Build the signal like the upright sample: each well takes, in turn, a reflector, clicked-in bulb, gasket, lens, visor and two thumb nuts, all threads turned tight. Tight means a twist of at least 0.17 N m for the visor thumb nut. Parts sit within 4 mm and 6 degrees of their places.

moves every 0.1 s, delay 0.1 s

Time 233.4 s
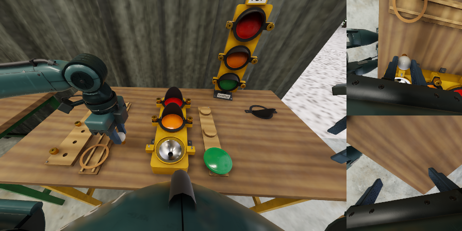C544 R615577293500600500566500575110e633545224 L459584307499600500510500600029e383531287 E503544

L555498500
L555501500
L554507500e551495527
L550512500
L537518501
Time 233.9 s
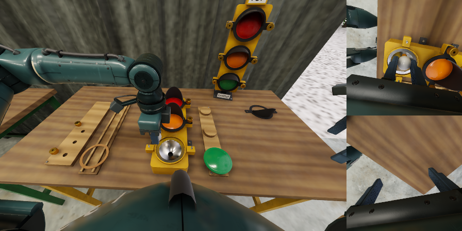C544 R615577293500600500566500575110e633545224 L489585306499600500510500600029e411527306 E503544

L521521501
L508514500
L502505500
hold
hold
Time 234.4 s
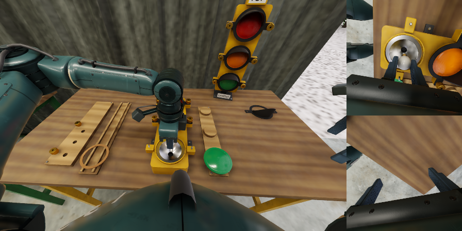C544 R615577293500600500566500575110e633545224 L497592306500600500510500600029e422530311 E503544

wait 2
L499506500500500500490
L498513500
L498517500
L499517500
L499518500
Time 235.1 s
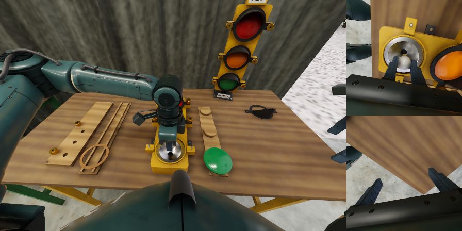C544 R615577293500600500566500575110e633545224 L497596306500600500510500600029e422533311 E503544

L499520500
L500518500
L500514500
L500511500
L500511500
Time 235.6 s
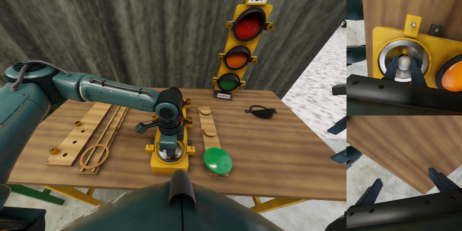C544 R615577293500600500566500575110e633545224 L497605306500600500510500599029e422538312 E503544

L500509501
L499512501
L499513501
hold
hold
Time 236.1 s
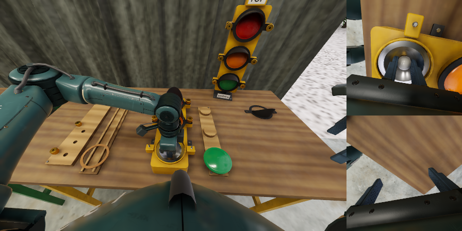C544 R615577293500600500566500575110e633545225 L497607306500600500510500599029e422539313 E503544

L498505501e501498500
L498499501
L498497501
hold
hold
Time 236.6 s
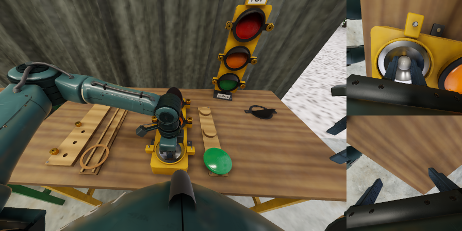C544 R615578293500600500566500575110e633545224 L497607306500600500510500599029e422539312 E503544

hold
L498497501500499501510
L498497501500499501508
hold
hold
